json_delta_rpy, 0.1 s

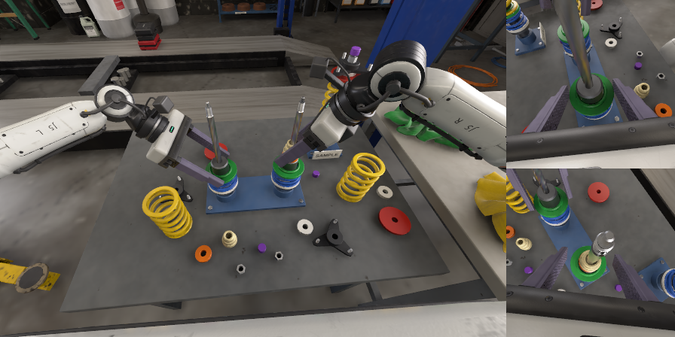R 483 -117 917, 29 39 -87, 79 -61 0, 86. L 476 60 866, -9 -70 -71, -99 13 0, 83. Base. Head -3 52. Camera 145 -5 1281, 61 -4 -79, -6 -100 0

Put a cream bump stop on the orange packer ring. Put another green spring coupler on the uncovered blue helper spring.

{"right": {"grip": 0.80}, "left": {"grip": 0.58}}
